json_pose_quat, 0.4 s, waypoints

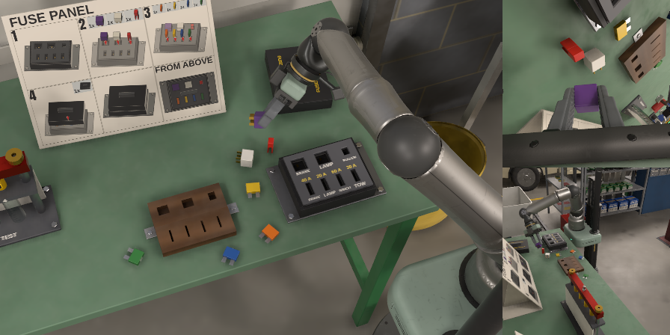R 491 361 907, -16 64 -76, -75 42 51, 27. Camera -322 696 2161, 48 -18 -86, -32 -95 2
{"arm": {"position": [0.491, 0.361, 0.907], "rotation": [0.075, -0.414, 0.840, 0.341], "gripper": 0.027}}

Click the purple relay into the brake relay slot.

{"arm": {"position": [0.453, 0.343, 0.917], "rotation": [-0.042, -0.048, 0.923, 0.381], "gripper": 0.017}}
